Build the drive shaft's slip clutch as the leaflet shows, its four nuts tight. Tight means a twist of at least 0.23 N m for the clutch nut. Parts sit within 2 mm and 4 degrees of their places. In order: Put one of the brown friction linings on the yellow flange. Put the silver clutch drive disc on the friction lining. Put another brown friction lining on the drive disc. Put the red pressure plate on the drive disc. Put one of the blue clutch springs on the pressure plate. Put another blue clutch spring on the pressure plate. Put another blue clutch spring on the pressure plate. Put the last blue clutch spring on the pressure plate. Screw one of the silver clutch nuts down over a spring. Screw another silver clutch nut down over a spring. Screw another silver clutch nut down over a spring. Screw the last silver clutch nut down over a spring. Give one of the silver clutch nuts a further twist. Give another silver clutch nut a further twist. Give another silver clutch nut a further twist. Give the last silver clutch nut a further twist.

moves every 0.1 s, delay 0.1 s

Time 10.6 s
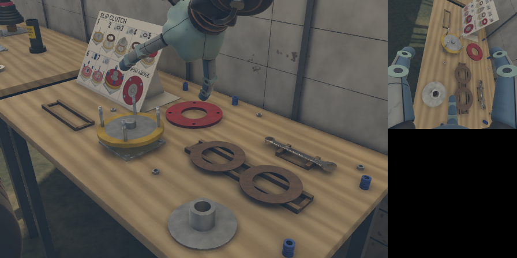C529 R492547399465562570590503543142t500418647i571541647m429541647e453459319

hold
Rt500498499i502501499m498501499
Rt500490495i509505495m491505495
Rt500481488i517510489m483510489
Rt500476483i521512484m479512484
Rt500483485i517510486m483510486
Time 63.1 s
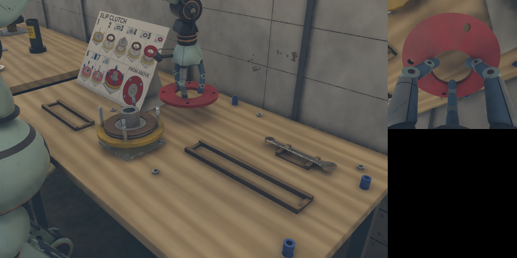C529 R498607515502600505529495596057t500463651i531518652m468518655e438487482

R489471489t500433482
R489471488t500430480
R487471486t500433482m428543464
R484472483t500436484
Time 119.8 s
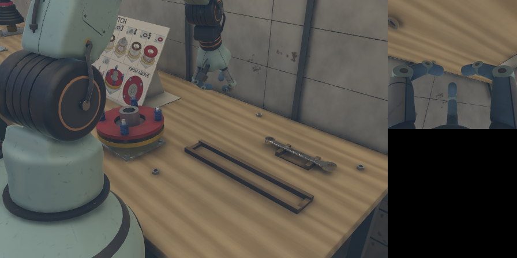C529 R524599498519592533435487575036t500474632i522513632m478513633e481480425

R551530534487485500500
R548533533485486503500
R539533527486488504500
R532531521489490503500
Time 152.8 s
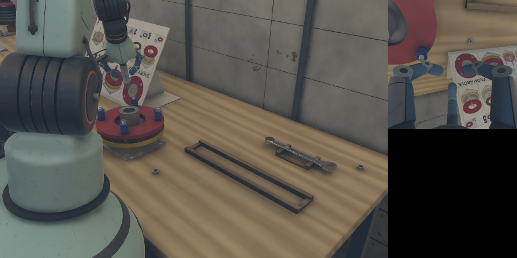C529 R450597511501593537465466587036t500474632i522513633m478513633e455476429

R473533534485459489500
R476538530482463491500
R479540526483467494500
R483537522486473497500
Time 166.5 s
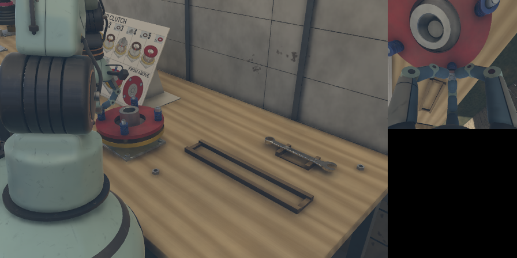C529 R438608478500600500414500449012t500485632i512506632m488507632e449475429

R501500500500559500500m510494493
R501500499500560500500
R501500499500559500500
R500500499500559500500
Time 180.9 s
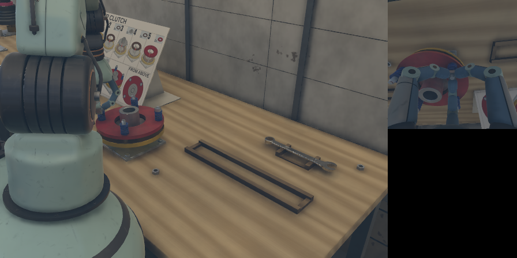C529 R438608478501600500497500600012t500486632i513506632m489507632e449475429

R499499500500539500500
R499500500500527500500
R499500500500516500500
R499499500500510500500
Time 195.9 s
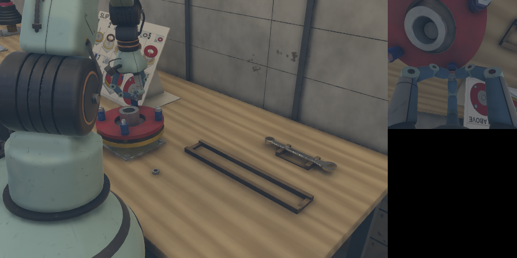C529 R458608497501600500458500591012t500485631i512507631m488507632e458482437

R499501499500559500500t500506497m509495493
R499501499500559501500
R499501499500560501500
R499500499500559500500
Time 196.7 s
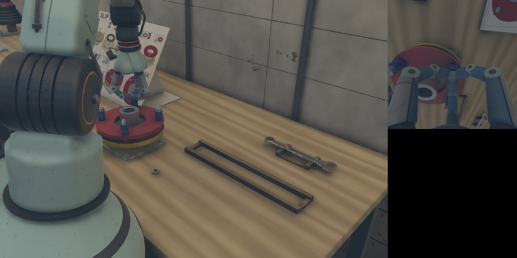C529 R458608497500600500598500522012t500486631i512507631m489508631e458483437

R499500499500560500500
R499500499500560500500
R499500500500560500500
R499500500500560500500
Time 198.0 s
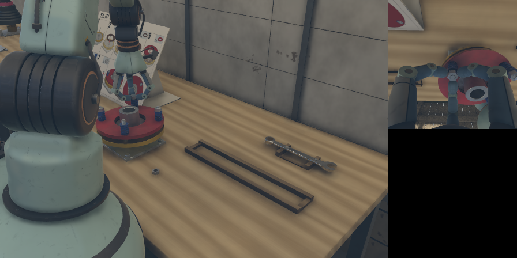C529 R458608497500600499525499403020t500481632i516509632m486509632e458483438

R500499500500476500500t500499501m498501501
R500499500500454500500t500499501i501501501m498500501
R500499500500444500500
R500499500500442500500
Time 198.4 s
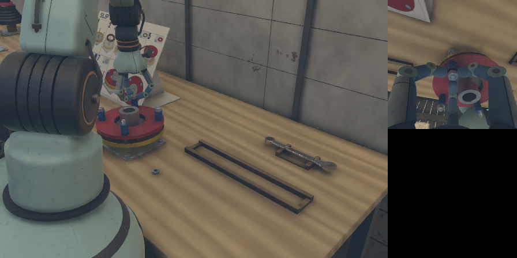C529 R458608497500600499558499418023t500481632i517509632m484510632e458483437

R500500500500441500500
R500500500500441500500
R500500500500442500500
R500500500500441501500
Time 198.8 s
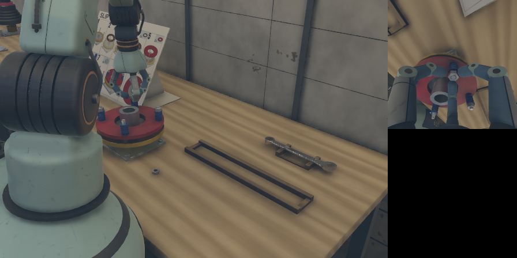C529 R458608497501600499600499492024t500480632i517510633m483510632e458483437

R500500500500441501500
R501500500500442500500
R501500500500442500500
R500500500500442500500
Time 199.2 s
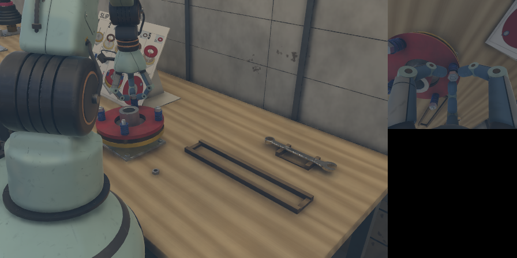C529 R458608497500600500569500573024t500480632i517510633m483510632e458482437

R500500500500442500500
R500500500500440500500
R500500500500440500500
R500500500500442500500
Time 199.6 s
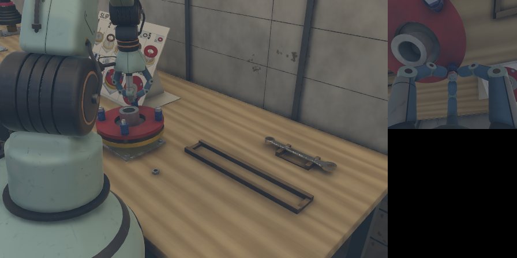C529 R458608497500600500487500599024t500480632i517510633m483510632e458482437

R500500500500441500500
R500500500500441500500
R500500500500442500500
R500500500500441499500
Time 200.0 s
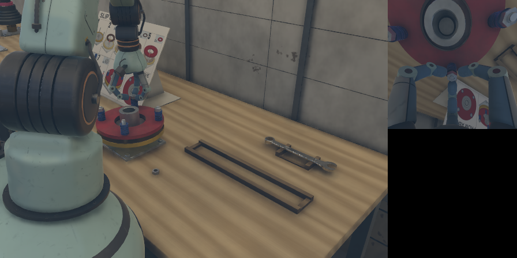C529 R458608497500600500415500553024t500480632i517510633m483510632e458482437

R500500500500441499500
R499500500500441500500
R500500500500442500500
R500500500500445500500t500505500i495497500m504498500
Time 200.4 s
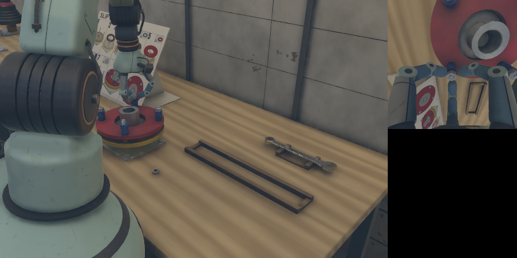C529 R458608497500600500405500468024t500480632i517510633m483510632e458482437

R500500500500466500500
R500500500500488500500t500505500m504498500
Rt500499500i495497500m504497500
Ri499500499m504497500
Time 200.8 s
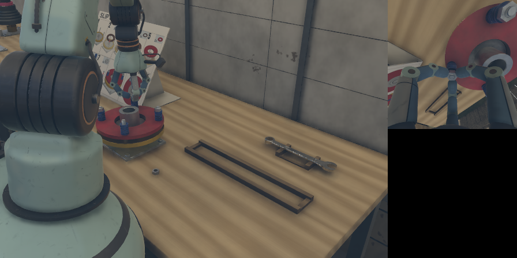C529 R458608497500600500435500424016t500484633i513508633m486508633e458482437

Rt500500499i499499499m501500500
Rt500505498i495497496m504498497
Rt500507496i492495494m507497494
Ri492495494
Rm506496495
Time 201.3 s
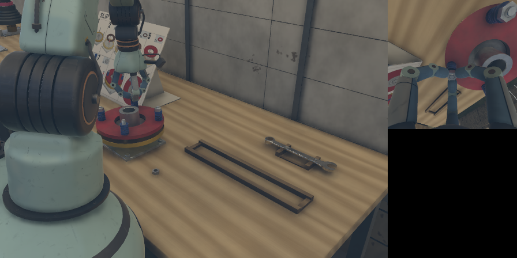C529 R458608497500600500434500425013t500485632i512507632m488507632e458482437

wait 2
R500500500500524500500i493495495
R500500500500549500500
R500500500500558500500i492495495m506496496
R500500499500558500500t500506497i491495494m507495495
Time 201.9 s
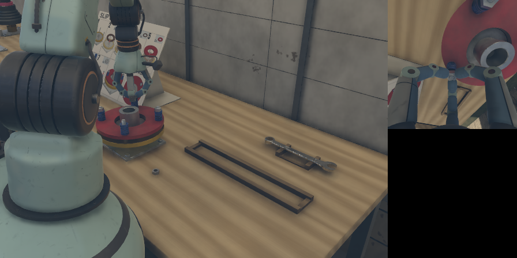C529 R458608497500600500412500452012t500485632i512506632m488507632e458483437

R500500499500559500500t500507496i490494493m509495494
R500500499500559500500m509494493
R500500499500559500500
R500500499500559500500
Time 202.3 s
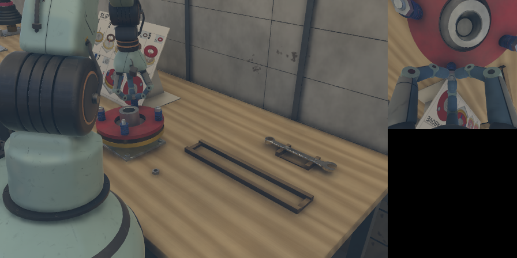C529 R458608497501600500407501538012t500485632i511506632m488507632e458483437

R500500499500559500500
R500500498500559500500
R500500498500559500500
R499500498500558500500
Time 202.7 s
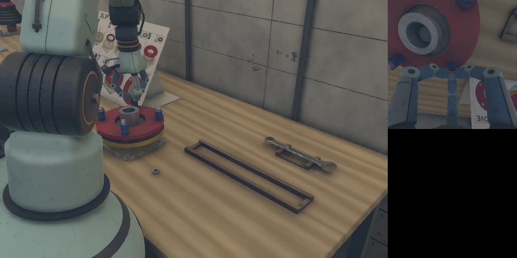C529 R458608497501600500471500596012t500485632i511507632m488507632e458483438

R499500498500559500500
R499500498500559500500
R499500499500560500500
R499499499501559500500
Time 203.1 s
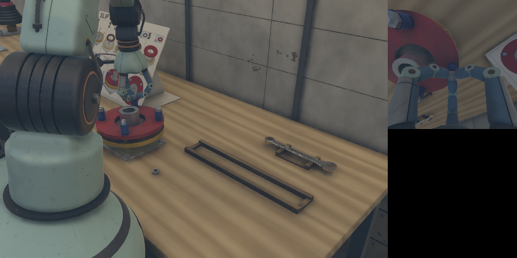C529 R459608497501600499555500583012t500486632i511507632m488507632e458483438

R499499499501558500500
R499500499500559500500
R499500499500559500500
R498500499500558500500
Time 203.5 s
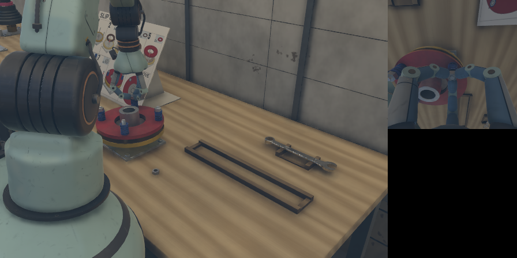C529 R459608497500600499600500509012t500486632i512507632m488507632e458483438

R498500499500558500500
R499500499500558500500
R499499500500558500500
R499499500500554500500t500505498i492495495m507495495
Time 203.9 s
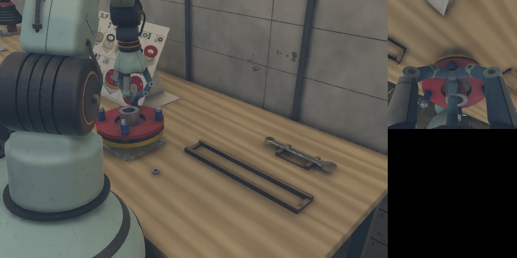C529 R459608497500600499570500429012t500486632i512507632m489507632e458483438

R499500500500534499500t500502499i497498498m502498498
R499500500500512499500t500499500i501501500m499501500
R499500500500502500500t500497499i502502500m497502500
Rt500495500i503502500m496502500
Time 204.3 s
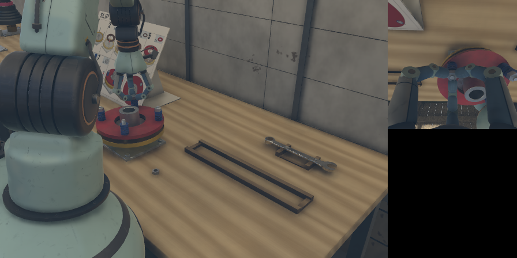C529 R458608497501600500525499403014t500485632i513507633m488508632e458483438

Rt500496500
Rt500499500
Rt500499500i502501500m498501500
R500500500500496500500
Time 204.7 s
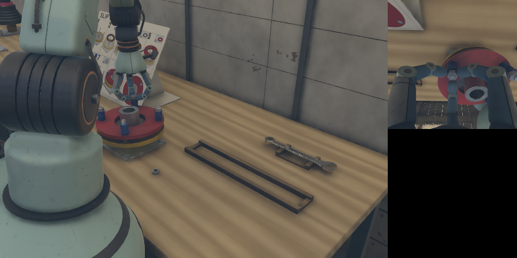C529 R458608497500600500525500403022t500480632i516509633m485509632e458483438

R500500500500475500500
R500499500500453500500m499500501
R500499500500443500500
R500500500500443500500
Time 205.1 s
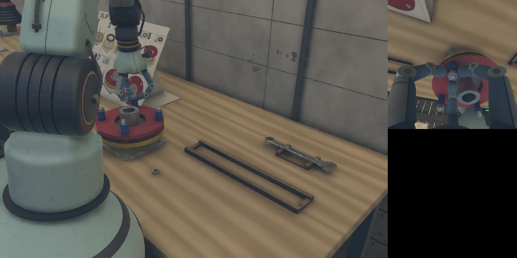C529 R458608497500600500559499419024t500480632i517510633m483510632e458483437

R500500500500442500500
R500500500500441500500
R500500500500441500500
R500500500500442500500
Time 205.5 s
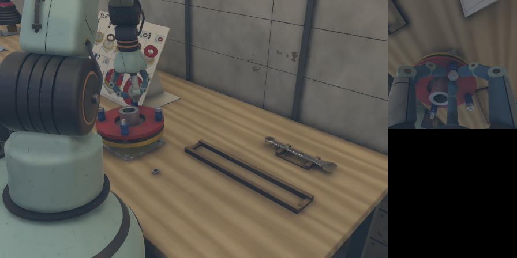C529 R458608497501600500600499494024t500480632i517510633m483510633e458483437

R500500500500441500500
R501500501500442500500
R501500501499441500500
R500500500499442500500
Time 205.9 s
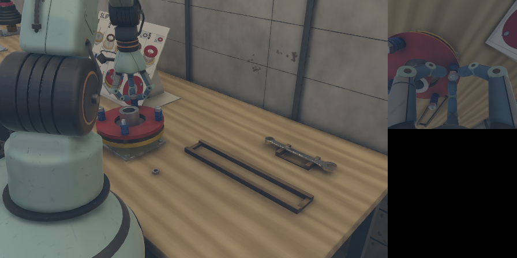C529 R458608497501600500568499574024t500480632i517510633m483510633e458482437

R499500500500441500500
R500500500500442500500
R500500500500441500500
R500500500500440500500
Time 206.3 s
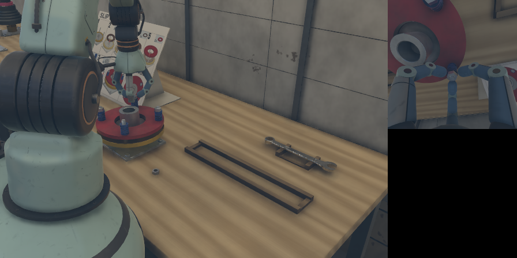C529 R458608497501600500487500599024t500480632i517510633m483510633e458483437

R500500500500441500500
R500500500499442500500
R500500500499441500500
R500500500500442500500
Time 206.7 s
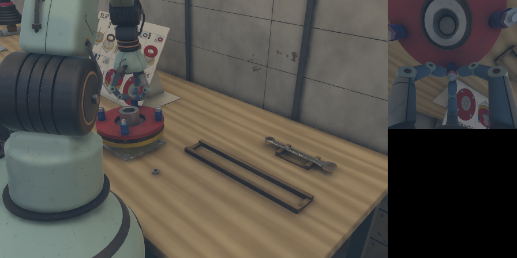C529 R458608497500600500414500552024t500480632i517510633m483510633e458483437

R500500500500442500500
R500500500500441500500
R500500500500441500500
R500500500500445500500t500505501i495497500m505497500
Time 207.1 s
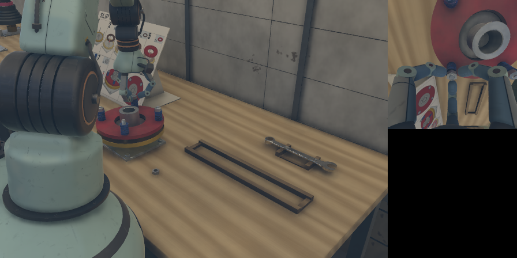C529 R458608497500600499406500466024t500480632i517510633m483510633e458483438

R500500500500467500500
R500500500500488500500t500505500i495497499
Rt500504500i495497500m505497500
Rt500499500i499500500m505497500
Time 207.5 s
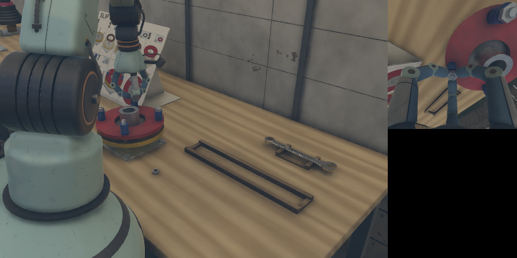C529 R458608497500600499436500424015t500484633i513508633m487508633e458483438

Rt500501498i497498497m503498497
Rt500504496i493496494m506496494
Rt500506496i491495494m507496494
Ri492496495
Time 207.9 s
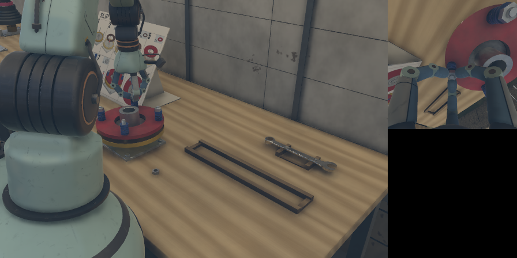C529 R458608497500600499435500424013t500484632i512507632m488506632e458483438

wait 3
R500500500500524500500i493495495
R500500500500549500500
R500500500500558500500m507496495
R500500500500558500500t500506497i491495494m508495494
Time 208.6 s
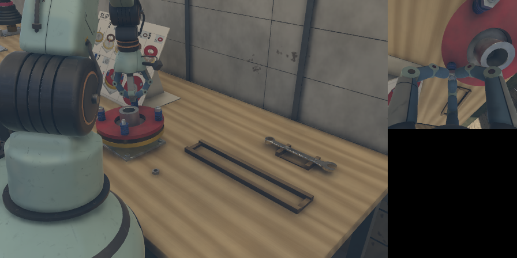C529 R458608497500600499412500452012t500485632i513506632m489507632e458483438

R500500499500558500500t500507496i490495493m509494493
R500500499500558500500i489495493
R500500499500559500500
R500499499500559500500
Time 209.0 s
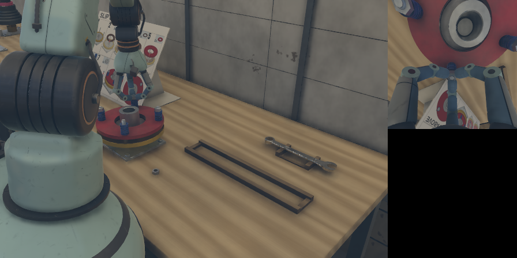C529 R458608497500600500407500537012t500485632i512506632m488507632e458483438

R500499499500558500500
R500500499500559500500
R500500499500558500500
R500500499500558500500
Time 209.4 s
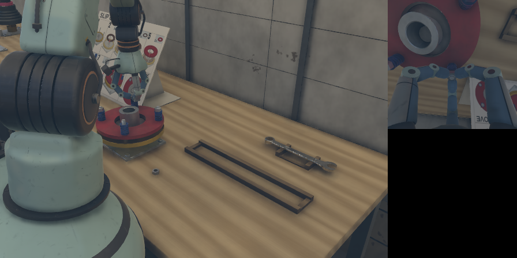C529 R458608497500600500470500595012t500485632i512507632m488507632e458483438

R499500499500558500500
R499500499500558500500
R499500499500560500500
R499500499500559500500
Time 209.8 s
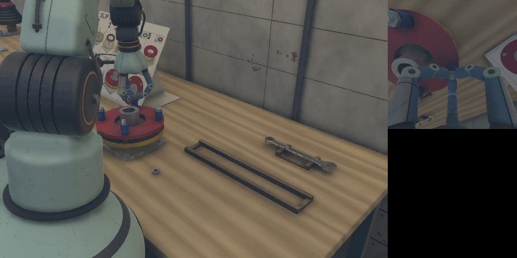C529 R459608497500600500555500584012t500485632i512507632m488507632e458483438

R499500499500559500500
R499500499500558500500
R499500499500559500500
R499500500500558500500
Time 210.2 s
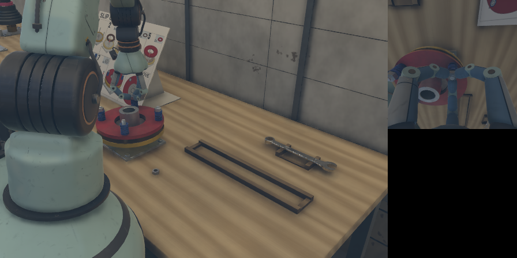C529 R459608497500600500600500510012t500486632i512507632m488507632e458483438

R499500500500558500500
R499500500500559500500
R499500500500559500500
R499499500500555500500t500504497i492495494m508495494
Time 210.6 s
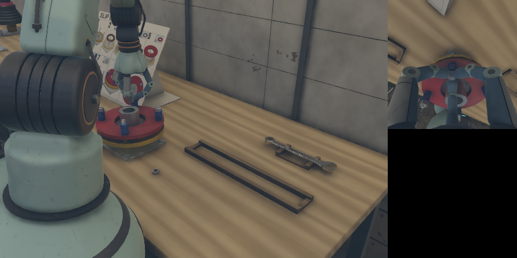C529 R459608497500600500571500429012t500486632i512507632m488507632e458483438

R499499500500534500500t500502499i497498498m503498498
R499500500500512499500t500499500i501501500m499501500
Rt500497500i502502500m497502500
R500500500500500500500t500495500i503502500m496502500
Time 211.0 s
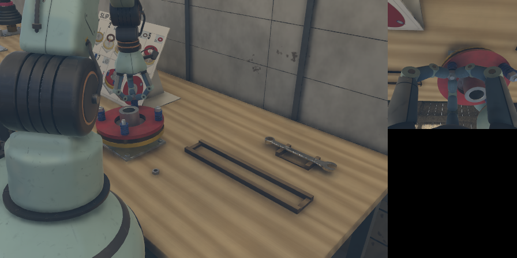C529 R458608497500600500525500403014t500485632i513507633m488507632e458483438

R500500500
Rt500499500i502501500
Rt500499500i502501500m498501500
R500500500500496500500
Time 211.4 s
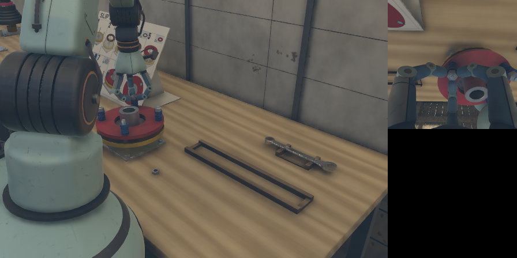C529 R458608497500600500525500403022t500480632i516509633m485509632e458483438

R500500500500475500500
R500499500500453500500m499500500
R500499500500443500500
R500500500500441500500
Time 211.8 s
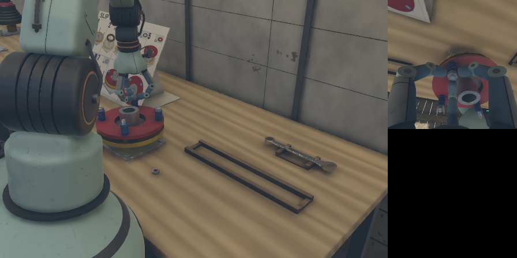C529 R458608497500600500558500419024t500480632i517510633m483510632e458483437

R500500500500441500500
R500500500500442500500
R500500500500442500500
R501500500500441500500
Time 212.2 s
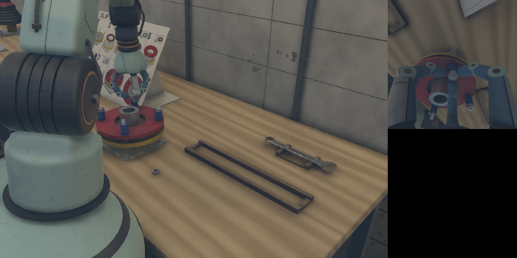C529 R458608497500600500600500493024t500479632i517510633m483510633e458483437

R501500500500441500500
R500500501499441500500
R500500501499442500500
R500500500500441500500
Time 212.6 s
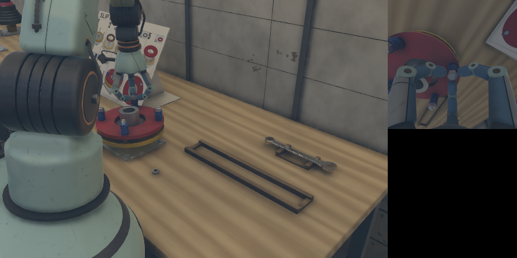C529 R458608497500600500568500573024t500479632i517510633m483510633e458483438

R500500500500441500500
R500500500500441500500
R500500500500442500500
R500500500500441500500
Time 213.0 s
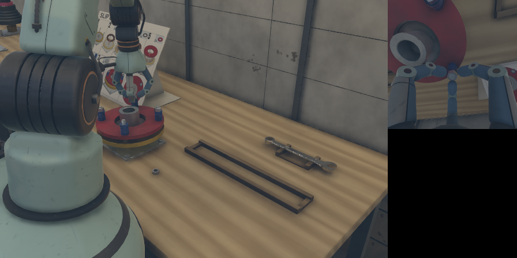C529 R458608497500600500486500599024t500479632i517510633m483510633e458483438

R500500500500441500500
R500500500500442500500
R500500500500441500500
R500500500500441500500
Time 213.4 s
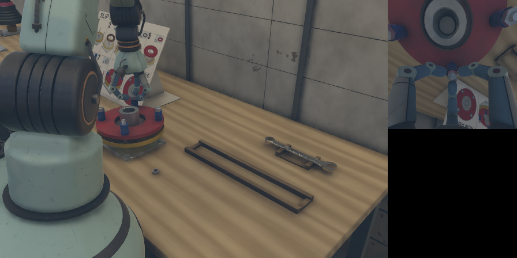C529 R458608497500600500415500552024t500479632i517510633m483510633e458483437

R500500500500441500500
R500500500500441500500
R500500500500442500500
R500500500500445500500t500505500i495498499m504498500
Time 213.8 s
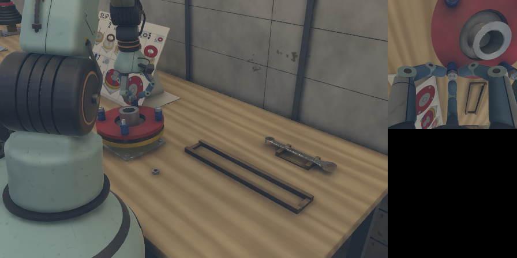C529 R458608497500600500406500467024t500479632i517510633m483510633e458483438

R500500499500466500500
Rt500505500i495498500m504498500
R500500500t500504500i496498500m504497500
Rt500499500i496497500m504497500
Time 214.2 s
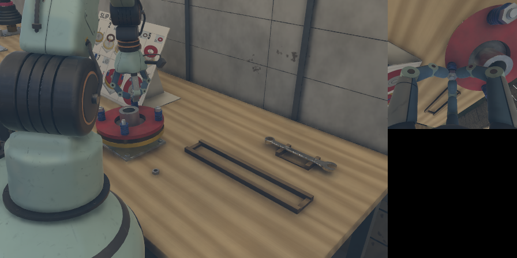C529 R458608497500600500435500424016t500484632i513508632m486508633e458483437

Rt500500499i498498498m502499498
Rt500504497i494496495m506497495
Rt500508495i491495492m510495492
Ri490495493
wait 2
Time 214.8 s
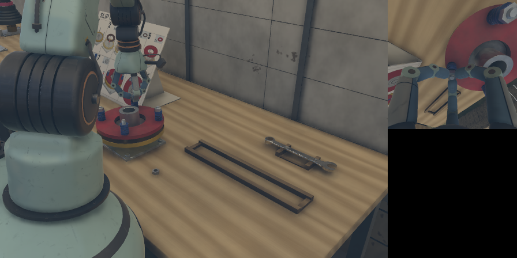C529 R458608497500600500435500424012t500485631i512507632m488507632e458483438

R500500500500521500500t500510493i485491488m514491488
R500500500500543499500t500513491i481489484m518489484
R500500500500551499500t500514491i481489483
R500500500500552500500
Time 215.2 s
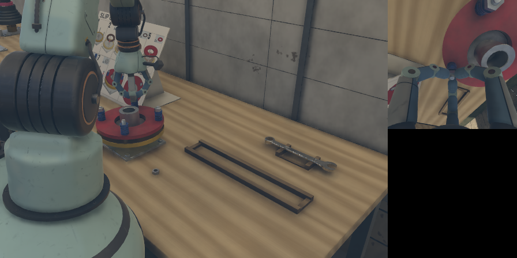C529 R458608497500600500415500447012t500486631i512507632m488507632e458483438

R500500500500551501500m518488483
R500500500500551500500
R500500500500552500500i480489482
R500500500500552500500
